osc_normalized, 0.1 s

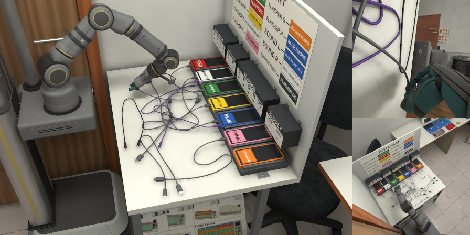R 356 59 835, -32 59 -74, -88 -48 0, 5, tips 15 26 90, 15 51 92, 6 38 52. Base. Camera 253 -1234 1760, 16 74 -65, 97 -22 -1

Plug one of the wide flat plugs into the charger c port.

[0.039, 0.007, 0.038, 0.000, 0.000, -0.087, 1.00, 0.000, 0.000, 0.000, 0.000, 0.000, 0.000, 0.000, 0.000, 0.000, 0.000, 0.000, 0.000]
